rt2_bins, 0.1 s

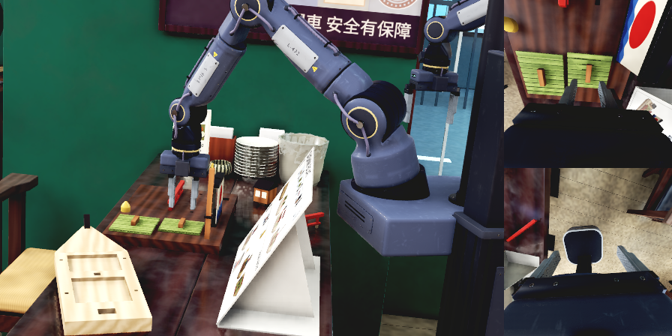R 368 -84 1059, 0 0 -100, 0 -100 0, 110. L 348 536 838, 0 0 -100, -33 -94 0, 40. Base. Camera -1474 885 1433, 93 -26 -26, -25 -97 8

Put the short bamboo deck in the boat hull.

0 128 128 128 128 128 128 0 128 128 125 128 128 128 161 128 128 128
